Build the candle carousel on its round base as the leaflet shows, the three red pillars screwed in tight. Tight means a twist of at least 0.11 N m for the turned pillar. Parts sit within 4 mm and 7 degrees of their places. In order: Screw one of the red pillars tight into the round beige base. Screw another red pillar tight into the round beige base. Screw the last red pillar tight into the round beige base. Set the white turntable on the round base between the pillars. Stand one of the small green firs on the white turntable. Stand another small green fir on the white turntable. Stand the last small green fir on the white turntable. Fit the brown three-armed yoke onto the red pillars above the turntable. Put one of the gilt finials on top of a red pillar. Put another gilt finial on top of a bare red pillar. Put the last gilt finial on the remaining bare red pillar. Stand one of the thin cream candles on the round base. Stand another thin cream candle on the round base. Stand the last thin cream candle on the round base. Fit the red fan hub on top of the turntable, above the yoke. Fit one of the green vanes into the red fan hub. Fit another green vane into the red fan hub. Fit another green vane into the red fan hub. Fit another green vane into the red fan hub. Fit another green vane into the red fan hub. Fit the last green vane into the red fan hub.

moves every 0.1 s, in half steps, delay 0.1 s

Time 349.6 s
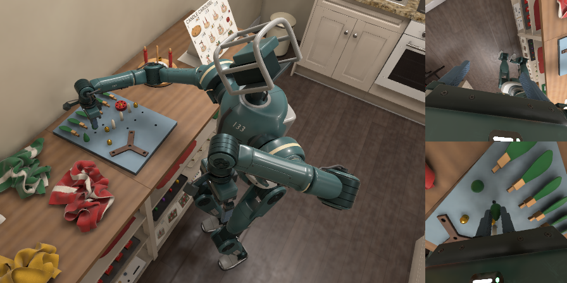C551 R390788497499600500440500580020e454745535 L517697356500600501456499590110e588666352

R540466582502486499500
R543472590502486499500
R542472588499486498500
R542472588499486498500
R543472590500486497500
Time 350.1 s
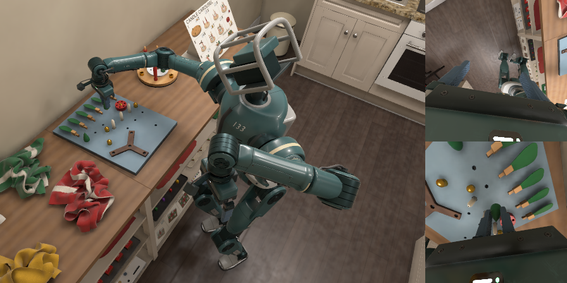C551 R401778519499600500430500571020e464738555 L517697356500600501456499590110e588666352

R543472590500486497500
R543472590500486497500
R542470591500486500500
R542470591500486500500
R543472590500486500500
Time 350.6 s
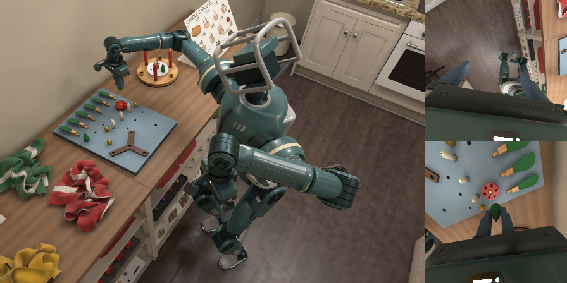C551 R413770545499600500421500561020e481725573 L517697356500600501456499590110e588666352

R542472588499486498500
R542470588500486497500
R542472591502486499500
R542472591500486500500
R543470590500486500500
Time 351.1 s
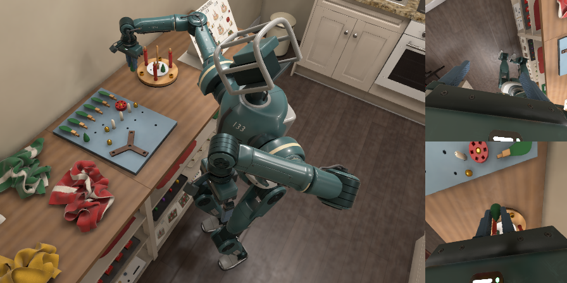C551 R425763570500600500413500550020e498708580 L517697356500600501456499590110e588666352

R543472590500486500500
R542472591502486499500
R542472591502486499500
R542472588499484498500
R542470588500484500500
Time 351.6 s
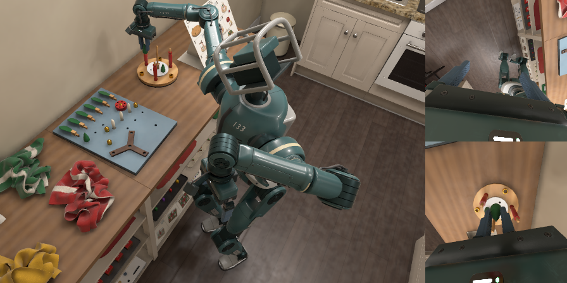C551 R437755595500600500407500537020e510700581 L517697356500600500456499590110e588666352

R540474589502486499500
R541490587502486499500
R537514577502488499500
R523552548
R507588517500498500500
